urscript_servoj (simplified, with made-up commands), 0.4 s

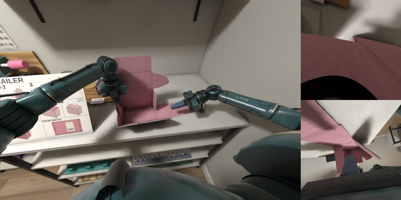R joints 36 72 -50 98 -44 54 -82, 453 -247 896, 22 86 -46, -97 24 -1, 0. L joints 81 13 -76 73 79 -99 54, 525 38 925, -1 0 -100, -7 -100 0, 9. Torso joints 355. Base. Head -15 41. Camera 110 -22 1290, 72 -20 -66, -27 -96 0
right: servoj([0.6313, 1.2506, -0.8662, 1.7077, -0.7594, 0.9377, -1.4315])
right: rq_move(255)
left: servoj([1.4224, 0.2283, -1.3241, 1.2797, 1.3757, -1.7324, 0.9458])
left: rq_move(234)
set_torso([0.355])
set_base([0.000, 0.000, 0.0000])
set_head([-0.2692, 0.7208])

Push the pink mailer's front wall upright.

right: servoj([0.5543, 1.5976, -0.8759, 2.1486, -0.8199, 0.7305, -1.2607])
left: servoj([1.4213, 0.2282, -1.3253, 1.2791, 1.3749, -1.7309, 0.9443])
left: rq_move(254)
set_base([0.000, 0.000, 0.0001])
